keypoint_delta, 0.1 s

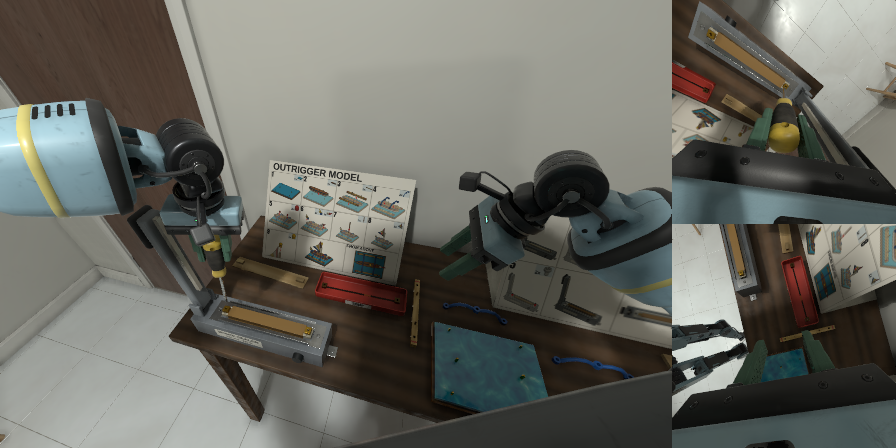R 205 371 326, -44 89 15, 30 -1 95, 50. L -225 371 342, -14 99 3, -98 -14 -14, 33. Base. Head -10 41. Camera 642, 0 66 75, 100 0 0

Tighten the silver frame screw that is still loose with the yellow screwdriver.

R500500500497500490503500509 L516497496540507493469496501 B500500500 E500500
